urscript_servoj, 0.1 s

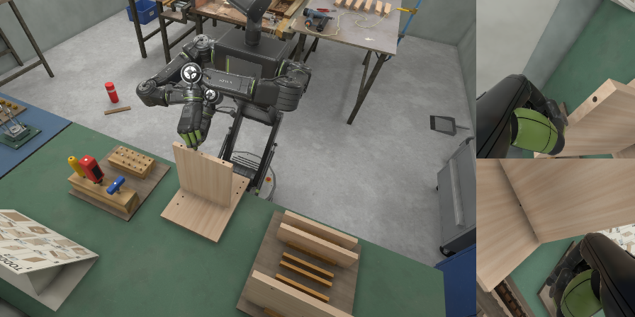R joints 70 24 -80 130 33 -114 63, 398 -72 942, 13 -37 -92, 95 31 1, 0, tips 21 44 80, 18 47 124, 6 43 75, -10 40 66, -22 39 60. L joints 111 8 -92 86 64 -103 67, 535 26 1124, 7 39 -92, -99 -4 -9, 0, tips 31 -55 85, 17 -53 126, 5 -45 83, -11 -41 78, -27 -40 76. Torso joints 408. Base. Camera 1028 366 1778, -60 -23 -77, -42 91 6
servoj([1.2211, 0.4159, -1.3961, 2.2686, 0.5714, -1.9960, 1.0954]) # right
rq_move(255) # right
set_thumb([0.021, 0.044, 0.080]) # right
set_index([0.018, 0.047, 0.124]) # right
set_middle([0.006, 0.043, 0.075]) # right
set_ring([-0.010, 0.040, 0.066]) # right
set_little([-0.022, 0.039, 0.060]) # right
servoj([1.9354, 0.1349, -1.5973, 1.4994, 1.1115, -1.8036, 1.1724]) # left
rq_move(255) # left
set_thumb([0.031, -0.055, 0.085]) # left
set_index([0.017, -0.053, 0.126]) # left
set_middle([0.005, -0.045, 0.083]) # left
set_ring([-0.011, -0.041, 0.078]) # left
set_little([-0.027, -0.040, 0.076]) # left
set_torso([0.408])
set_base([0.000, 0.000, 0.0000])

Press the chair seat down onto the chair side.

set_index([0.018, 0.047, 0.125]) # right
set_middle([0.006, 0.043, 0.074]) # right
set_thumb([0.023, -0.046, 0.081]) # left
set_index([0.017, -0.051, 0.125]) # left
set_middle([0.006, -0.043, 0.076]) # left
set_ring([-0.010, -0.040, 0.066]) # left
set_little([-0.023, -0.039, 0.062]) # left
set_base([0.000, 0.000, 0.0002])
